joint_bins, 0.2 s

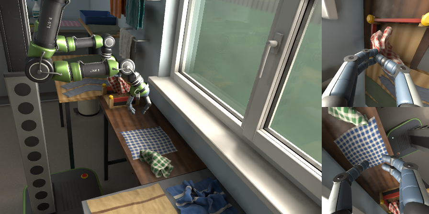R joints 2 -25 119 -15 -57 -155, 367 -255 203, 0 0 -100, -92 38 0, 28, tips 0 -23 145, 12 22 147, -12 22 146. L joints 1 -19 113 0 -99 -3, 409 226 193, 57 -1 -82, -82 2 -57, 0, tips 0 6 143, 12 -2 145, -12 -3 143. Torso joints 833. Base. Camera -39 -1247 822, 41 77 -48, 90 -42 10

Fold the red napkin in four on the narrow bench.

128 128 128 128 128 128 59 128 128 128 128 128 128 128 128 128 124 120 148 130 133 118 0 128 128 128 128 128 128 128 128 128 128 128 128 128
